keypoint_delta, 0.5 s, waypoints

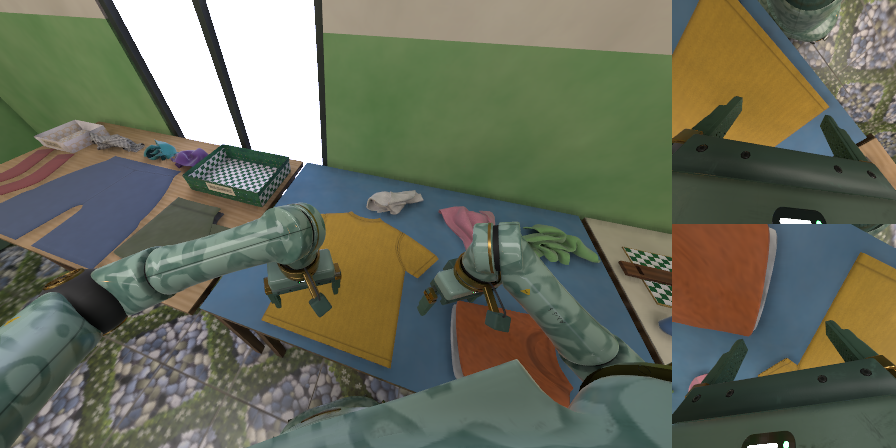R 247 490 198, 0 100 0, -97 0 -25, 110. L -61 453 200, 0 100 0, -97 0 -25, 110. Base. Head -14 49. Camera 1377, 0 75 66, 100 0 0

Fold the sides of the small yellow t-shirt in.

R503501511491500513510500486 L504501504501499530499499469 B500500500 E499500
